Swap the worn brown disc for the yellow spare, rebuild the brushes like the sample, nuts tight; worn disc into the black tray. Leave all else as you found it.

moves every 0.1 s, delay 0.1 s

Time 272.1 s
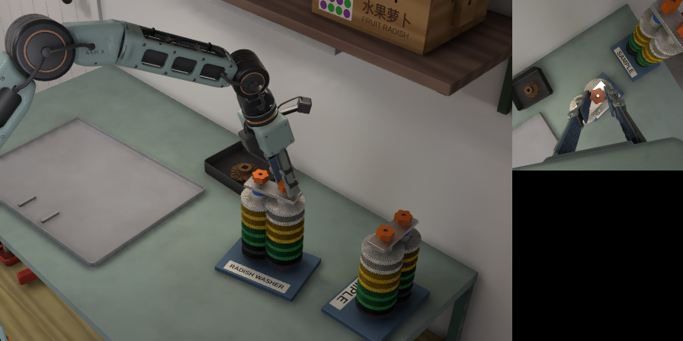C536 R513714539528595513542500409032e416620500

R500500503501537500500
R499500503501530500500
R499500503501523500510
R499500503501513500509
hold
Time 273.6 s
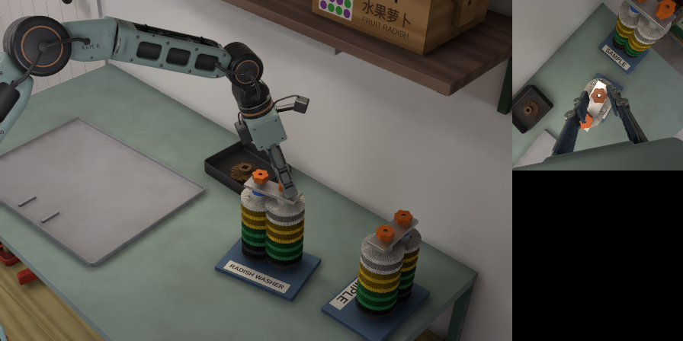C536 R512715540530595506532496405041e413623506

R500500499497457498500
R500500499497456498500
R500500499497457498500
R500501499497456498500e519503480
R500500499498455498500
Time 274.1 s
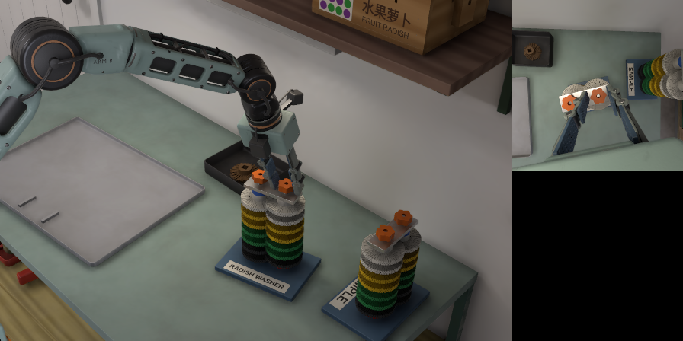C536 R512714540521595522591489459041e421618491

R500501499498457498500
R501501499499456497500
R500501500499456497500
R500501499500456496500
R500501499500457496500
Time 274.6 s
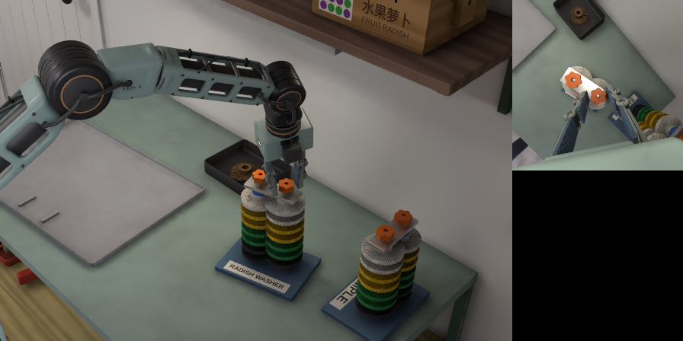C536 R512714539503595530591485539041e433625482

R500500499500465497500
R500500500500473498489
R500501500500486499500
R500501500500495500500
hold
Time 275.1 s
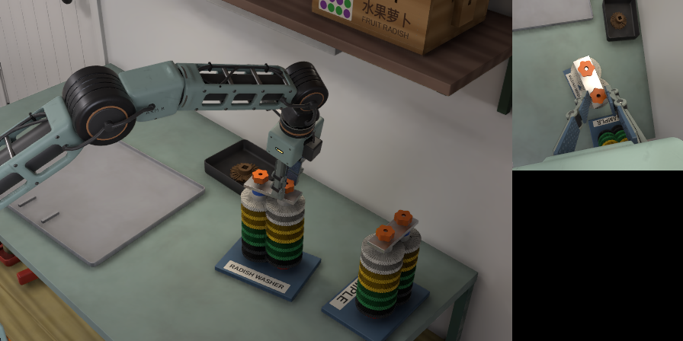C536 R513714539492595530562481576034e440634480

R499500500
hold
R499500500500502500500
R499500500500510501500
R499500500500519503500
R499500501500528504500
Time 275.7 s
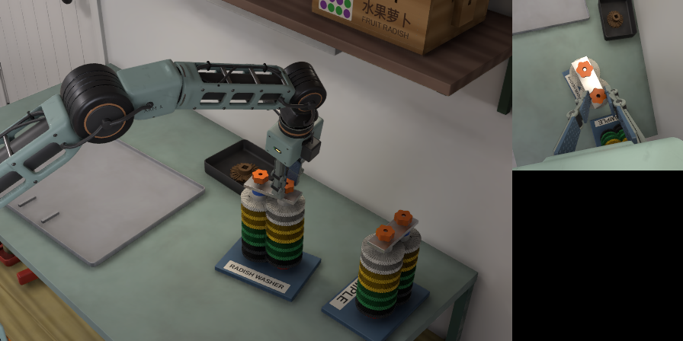C536 R513714539494595530569481570034e440633480

R499499501499536505500
R499499501500539506500
R500499501500539506500e484486511
R500499501501540506500
R500499501501540505500
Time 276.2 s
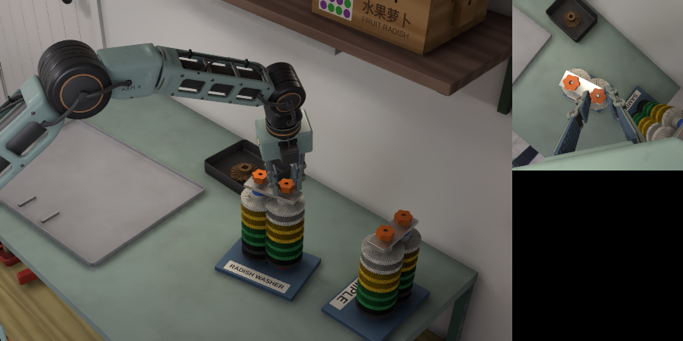C536 R513715539507595530599489511033e432624483

R500499501502539505500
R500499501503539505500
R501499500503539504500
R500499500503539504500
R500499500504540504500
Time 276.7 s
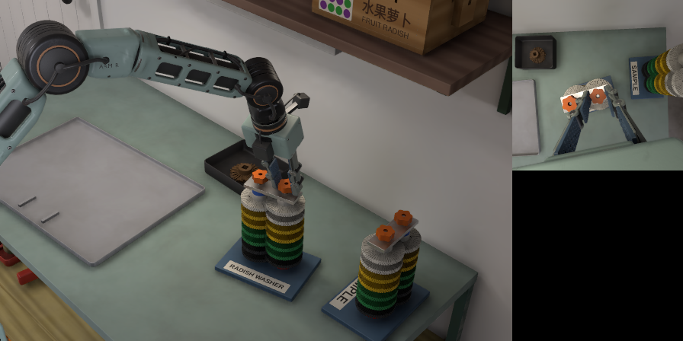C536 R513715539520595524581498441032e424619490

R500499500504539504500
R500499500505539504500
R499499500505540503500e486506522
R499499500506540503500
R499498501506539502500
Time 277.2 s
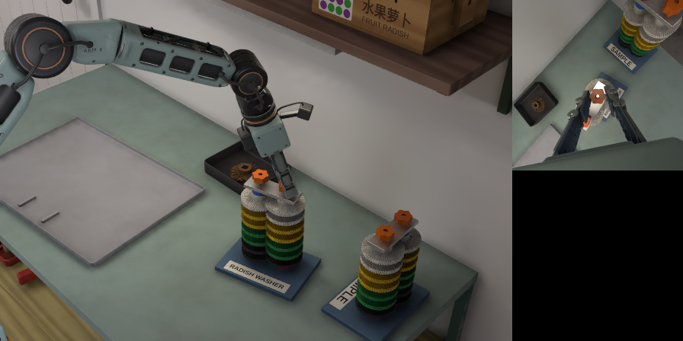C536 R513715539529595512520506402033e416620500

R499499501507539502500
R499499501507540501500
R498499501507539501500
R498499502507538500500
R498499502506532499500
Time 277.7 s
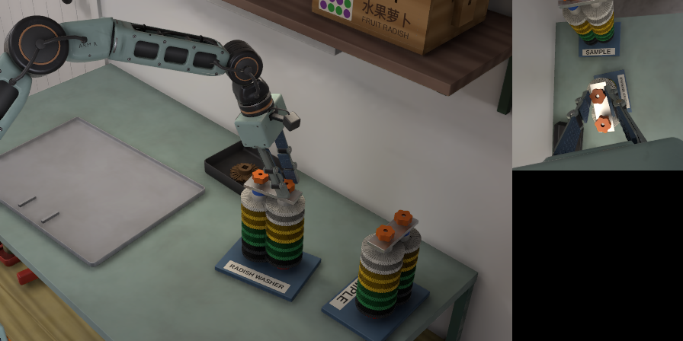C536 R513715539530595498450514415033e411626511

R498499502505524499510
R498500502504513499507
hold
hold
R501501500
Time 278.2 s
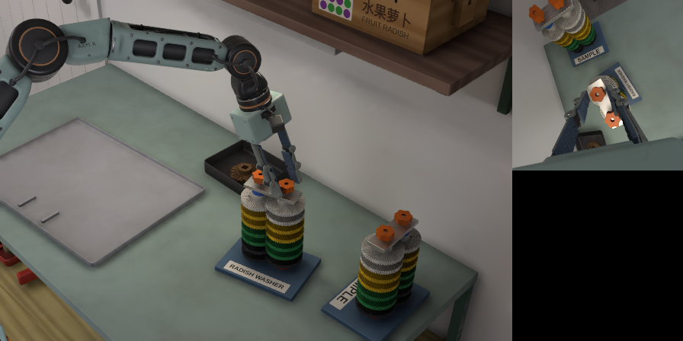C536 R512714539530595493427519434041e410630516

hold
hold
hold
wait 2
R500500500499490500500
R500500499497479501500
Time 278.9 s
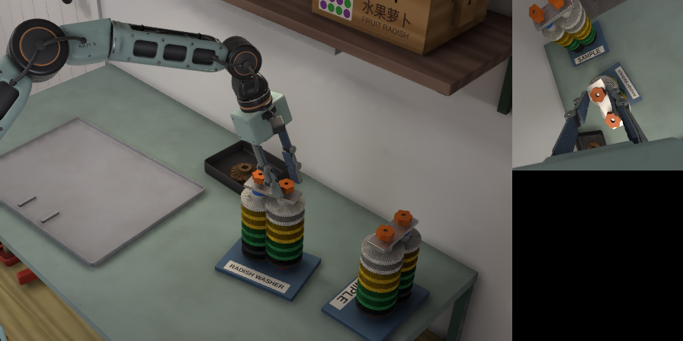C536 R512715540531595494428519433041e410630516

R501499498496469500500
R501500499495461500500e504485484
R501499500494457500500
R501500500494456499500
R501500499495457498500
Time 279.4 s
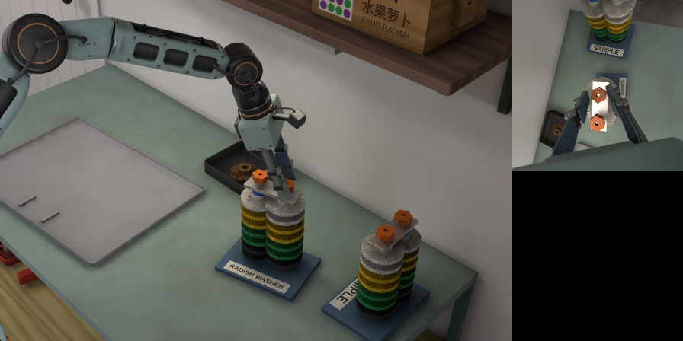C536 R513714539530595506485511402041e412623508

R501500499495456498500
R500500500495456498500
R501500500495456497500
R500500500495457496500
R500500500496457496500
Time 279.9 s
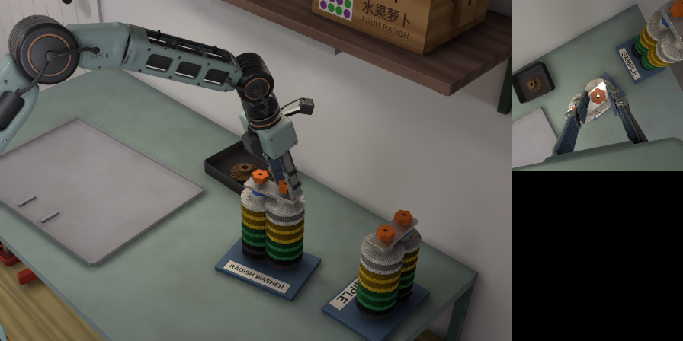C536 R513714539523595520562501422041e419619495

R500501500497457496500
R500501499497457496500
R499501499497457496500
R500500500498457495500
R500501500499457495500e516513491
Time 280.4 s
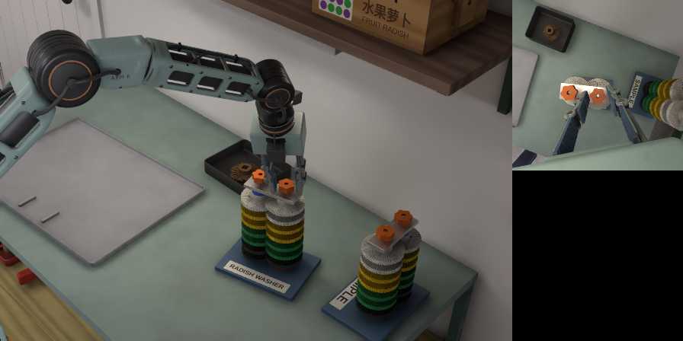C536 R513714539510595529599492491041e428622485

R500500499499456494500
R500501500499457494500
R500501499500457495500
R500501499501465496500
R500501499501473497490
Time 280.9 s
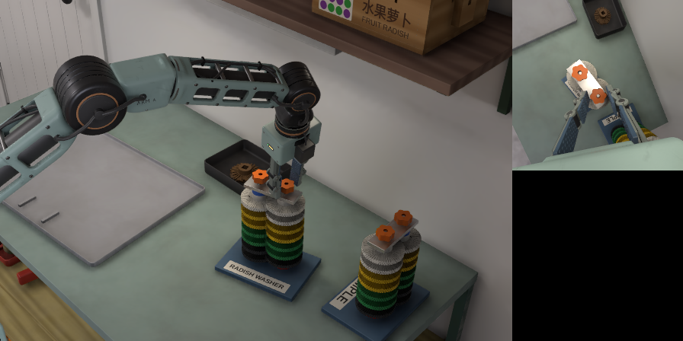C536 R513714539495595530575483564040e437630481

R499500500500485498500
R500500501
R499500500500500500500
R499500500500502500500
R499500500500509501500
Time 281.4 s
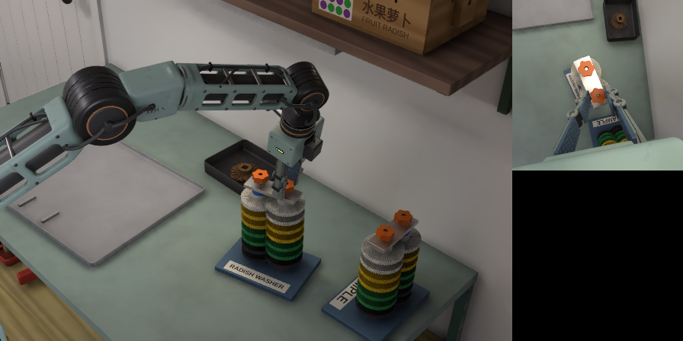C536 R513714539492595530562481576034e440634481

R499500500500519502500
R499500501500529504500
R499499501499536506500
R500499501500539506500
R500499501500539506500
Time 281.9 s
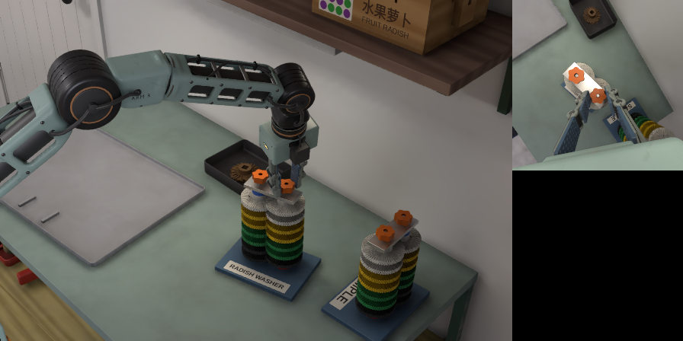C536 R513715539501595531591486539034e436628481

R500499501501539505500
R500499501501539505500
R500499501502539505500
R501499501503540505500
R501499500503539505500
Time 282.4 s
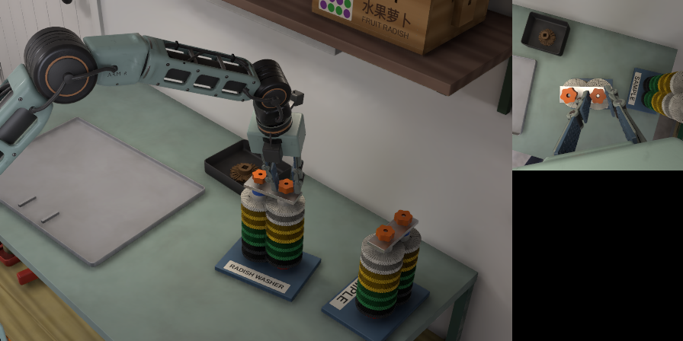C536 R513715539515595527594494468033e427621486

R501499500503539504500
R500499500504539504500e484498520
R500499500504539504500
R500499500505540504500
R499499500505540503500
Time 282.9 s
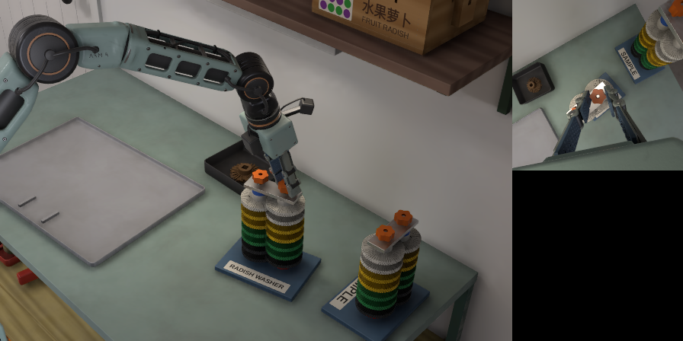C536 R513714539525595517548503413033e419619496

R499500500505540502500
R499500501506539502500
R499500501507539502500
R498500501507540502500
R498500502507540501500
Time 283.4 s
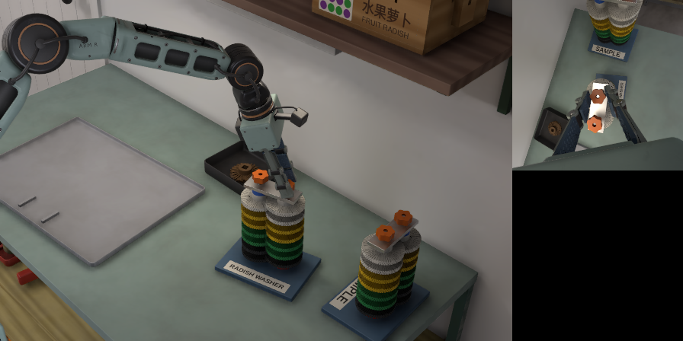C536 R513714539531595503476511404033e412623507

R498500502507538500500
R498501503506531499500
R498501503506524499510
R498501503504513499507
hold
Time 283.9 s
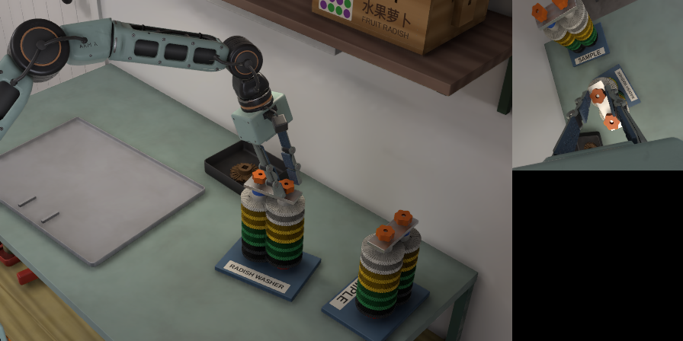C536 R512714539530595493428518433038e410630516

hold
hold
hold
hold
R500500500499490501500
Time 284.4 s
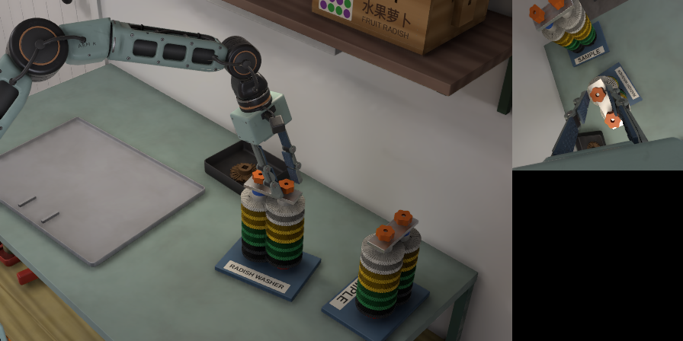C536 R512714539531595493427519434041e410630516

R501500500498479501500
R502499498496468500500
R501500498495461500500
R501500499494458500500e506486480
R501500500494457499500
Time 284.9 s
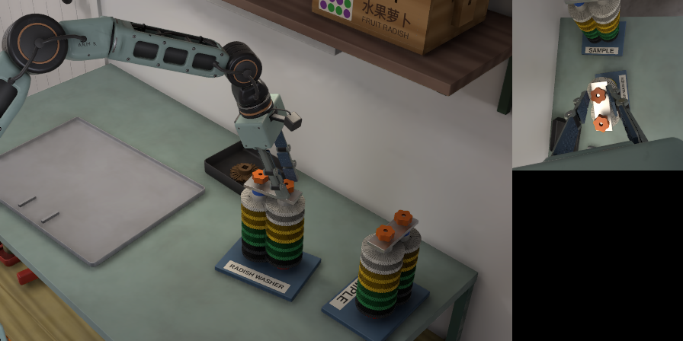C536 R512714539531595504470513406041e411624510

R500500500495457499500
R500499500495456498500
R501500499495456497500
R501501500495456497500
R501500500496456497500
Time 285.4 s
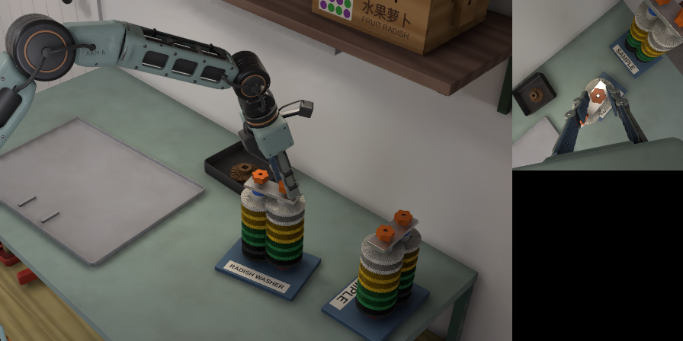C536 R513714539525595518548503412041e417619498

R500500500496456496500
R499501499496457496500e515504484
R499501500497457496500
R500501500498456496500
R500500499498456495500
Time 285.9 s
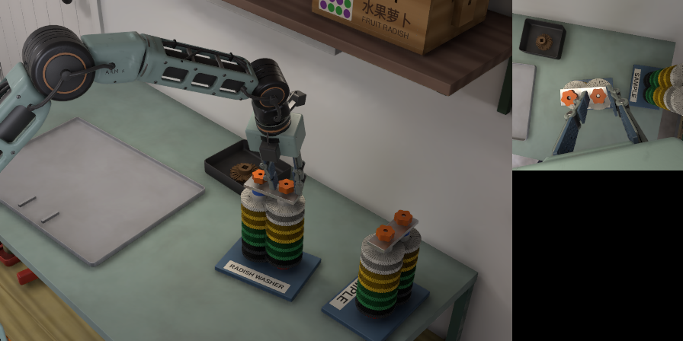C536 R513714539513595528597494475041e426620487

R500501499498456494500
R499500501499457494500
R500501500500456495500
R500501499500458495500
R501501499500465495500
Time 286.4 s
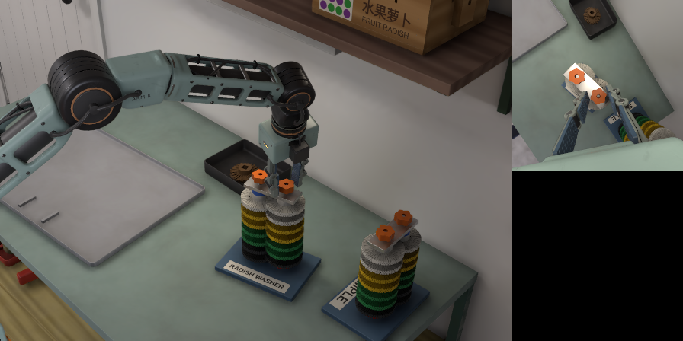C536 R513714539498595531583485553041e436628481

R500500500501474497490
R499500500501486498500
R500501500500495499500
hold
R500500500500502500500
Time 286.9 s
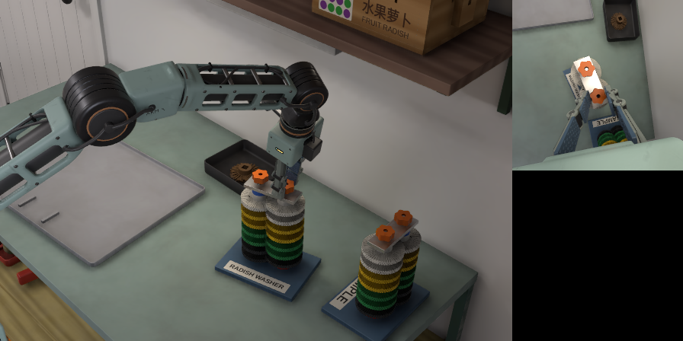C536 R513714539492595530561481577034e440634480

R500500500500510501500
R500500500500519503500
R500500500500529504500
R500499500499536505500
R500499501499539506500e483484511
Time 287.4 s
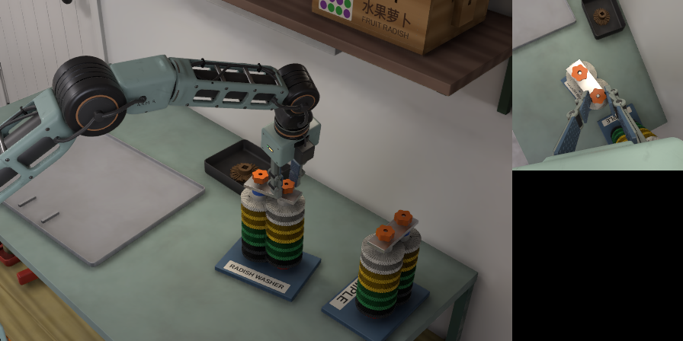C536 R513715539499595532584483552034e438630480

R500499501500539506500
R500499501501539505500
R500499500501539505500
R500498500502539505500
R501498500503540505500
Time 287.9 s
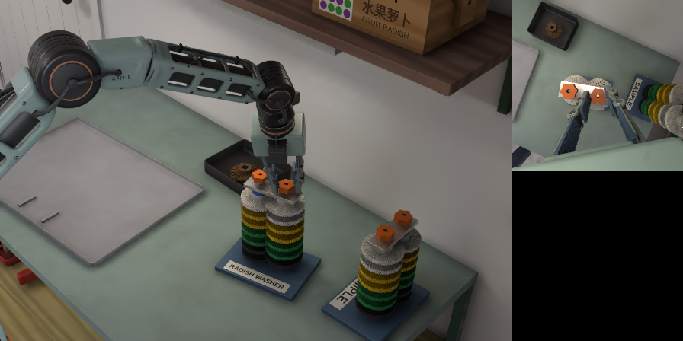C536 R513715539513595528598492482033e429622485

R501498500503540505500
R500498500503539505500
R500499500504539504500
R500499500504540503500
R500499500504539503500
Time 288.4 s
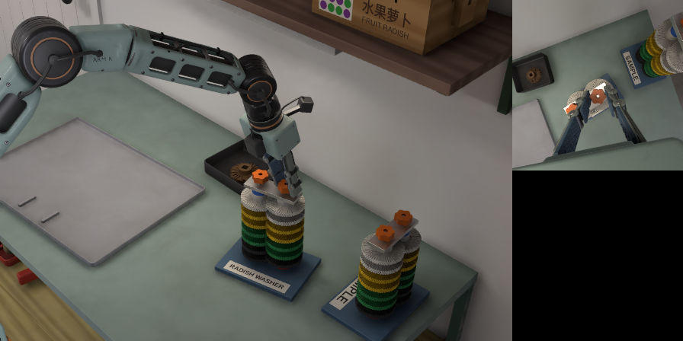C536 R513715539524595520561502421032e421619493

R499499500505540503500
R499499500506539503500
R499499500506540503500
R499499501506539502500e489511522
R498499501507540501500
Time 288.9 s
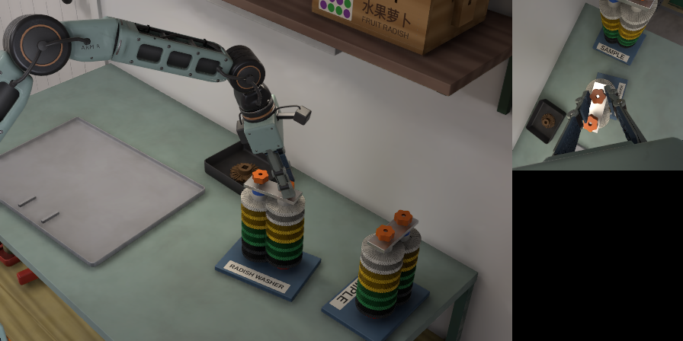C536 R513714539530595506491509401033e414621504

R498500502507540500500
R498500502507538500500
R498500502506531500500
R498500503505524499510
R498500503504513499507
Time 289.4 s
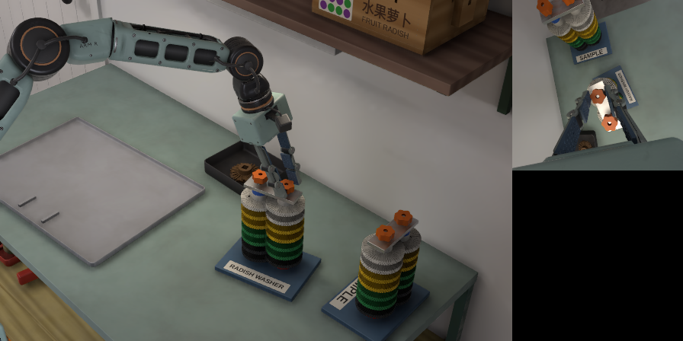C536 R513714539530595493432516428034e410629515

R499501502503504499500
hold
hold
hold
R500500500499490501500
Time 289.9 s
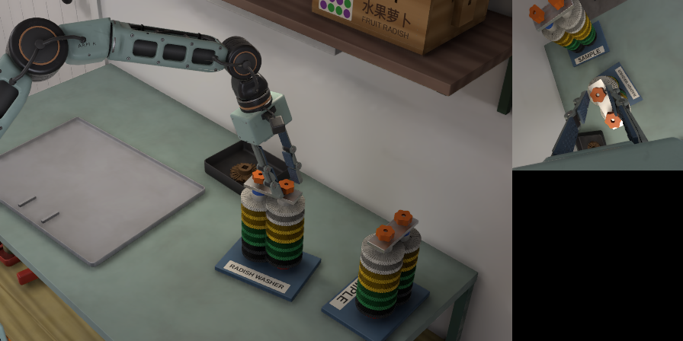C536 R512714539531595494427519434041e409630516

R500500500497479501500
R501500499496469500500
R501500499495461500500
R501499499494458500500
R501500499494457499500
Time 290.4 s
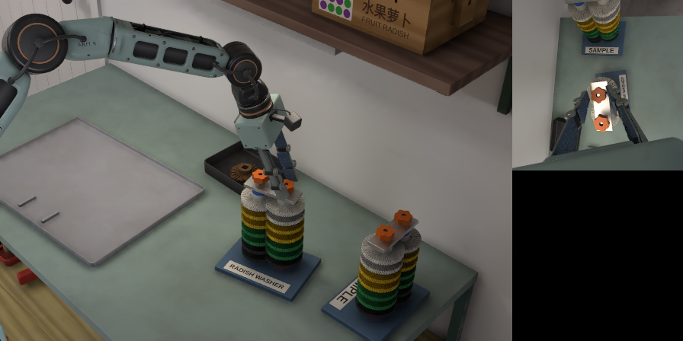C536 R512714539531595504469513406041e411624510

R501500500495457498500
R501500500495456498500e512492478
R500500499495457498500
R500501500495456497500
R501500500496456496500
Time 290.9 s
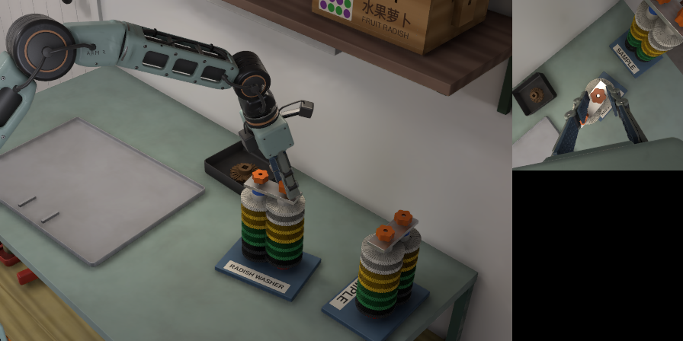C536 R513715539525595518548504412041e417619498

R500500500496456496500
R500500499496457496500
R500501500497457496500
R500501500497457496500
R500501499498456495500
